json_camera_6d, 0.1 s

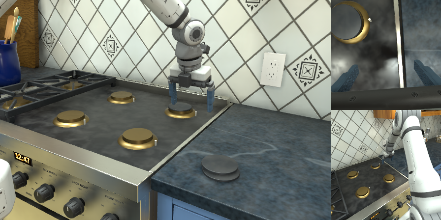R 80 -20 895, 9 85 52, 86 20 -47, 110. Camera 369, 3 -94 -35
{"arm": {"position": [0.080, -0.020, 0.895], "rotation": [0.501, -0.489, 0.714, 0.861, 0.200, -0.468], "gripper": 0.110}}

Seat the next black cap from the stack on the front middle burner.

{"arm": {"position": [0.089, 0.001, 0.843], "rotation": [0.502, -0.485, 0.716, 0.861, 0.198, -0.468], "gripper": 0.110}}
